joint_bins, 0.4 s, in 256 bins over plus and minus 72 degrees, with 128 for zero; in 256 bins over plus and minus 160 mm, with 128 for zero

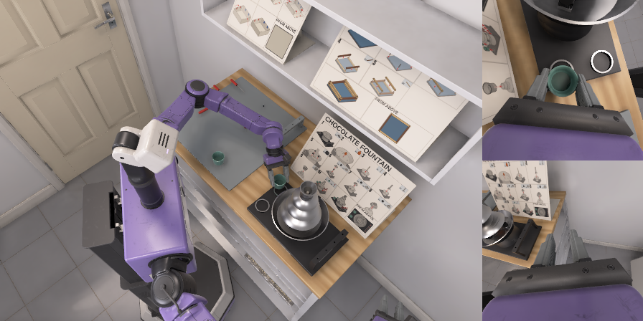R joints 111 65 64 65 135 66 -88, 660 -404 255, 55 65 -53, 76 -65 0, 31. L joints 77 59 90 103 90 66 -69, 506 149 69, 5 -57 -82, -100 -8 0, 52. Torso joints 778. Base. Camera 200 -490 1325, 12 52 -85, 98 -22 0

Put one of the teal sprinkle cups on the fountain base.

128 128 128 128 128 128 128 85 128 126 128 128 127 127 130 114 128 128 128 128
